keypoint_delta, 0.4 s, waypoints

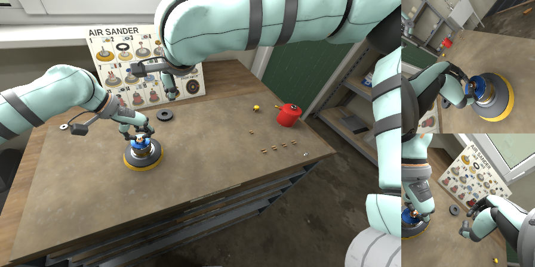R -60 256 355, -1 100 0, -35 0 94, 4, tips 14 27 90, 15 51 92, 5 36 62. L -144 385 313, 1 100 -1, -96 1 -27, 6, tips 15 -26 90, 15 -51 92, 5 -38 54. Base. Head -21 36. Camera 476, 6 74 67, 100 -8 0

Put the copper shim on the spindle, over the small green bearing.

R500500500499501505502501497t500500500i500500500m500500500 L500501500496500499504500501t500501500i500499500m500501501 B500500500
